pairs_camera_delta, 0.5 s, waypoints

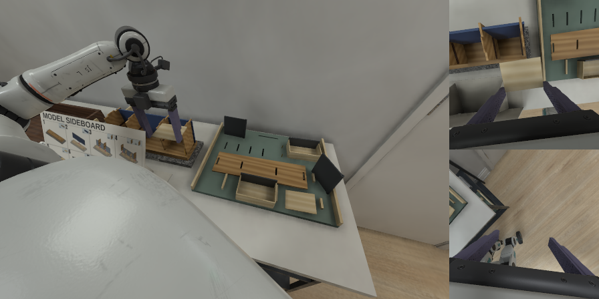R 455 279 65, 0 71 71, 37 66 -66, 128. L -201 -46 538, 1 72 70, 97 16 -18, 97. Base. Head 43 45. Camera 1364, 0 -71 -71

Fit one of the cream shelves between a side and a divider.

R: position x=+0 y=+0 z=+0 | L: position x=-169 y=-63 z=+64 rotation rx=+3.0 ry=-5.7 rz=+6.9 grip=-10 | base forward=+0 left=+0 turn_left=+0.0 | head pan=-0.1 tilt=+0.0
